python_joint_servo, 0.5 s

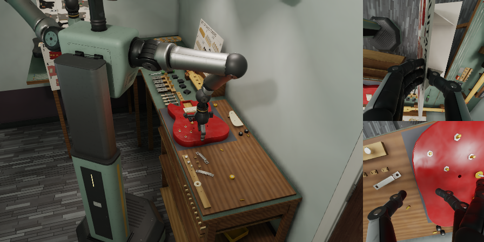R joints 36 99 -84 131 -45 -23 86, 229 -427 93, 3 1 -100, 89 46 3, 62, tips 0 -46 145, 23 102 129, 0 33 146, -23 102 129. L joints 157 63 -147 118 -84 21 -3, 433 413 402, 5 5 -100, 72 69 8, 0, tips 0 9 144, 23 -6 146, 0 -6 146, -23 -6 146. Torso joints 871. Base. Camera -1059 -747 1122, 77 26 -59, 33 -94 2
right.servo_j([0.634, 1.722, -1.460, 2.295, -0.791, -0.406, 1.502])
right.gripper.move(0.062)
right.move_thumb(0.000, -0.046, 0.145)
right.move_index(0.023, 0.102, 0.129)
right.move_middle(0.000, 0.033, 0.146)
right.move_ring(-0.023, 0.102, 0.129)
left.servo_j([2.744, 1.093, -2.561, 2.065, -1.462, 0.371, -0.051])
left.gripper.move(0.000)
left.move_thumb(0.000, 0.009, 0.144)
left.move_index(0.023, -0.006, 0.146)
left.move_middle(0.000, -0.006, 0.146)
left.move_ring(-0.023, -0.006, 0.146)
torso.move(0.871)
base.move(0.000, 0.000, 0.000)

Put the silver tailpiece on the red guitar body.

right.servo_j([0.597, 1.875, -1.730, 2.291, -0.444, -0.409, 2.022])
right.gripper.move(0.033)
right.move_thumb(0.000, -0.028, 0.145)
right.move_index(0.023, 0.103, 0.129)
right.move_middle(0.000, 0.021, 0.146)
right.move_ring(-0.023, 0.102, 0.130)
left.servo_j([2.745, 1.092, -2.560, 2.066, -1.463, 0.370, -0.049])
left.move_thumb(0.000, -0.013, 0.131)
left.move_index(0.023, 0.008, 0.138)
left.move_middle(0.000, 0.007, 0.139)
left.move_ring(-0.023, 0.008, 0.139)
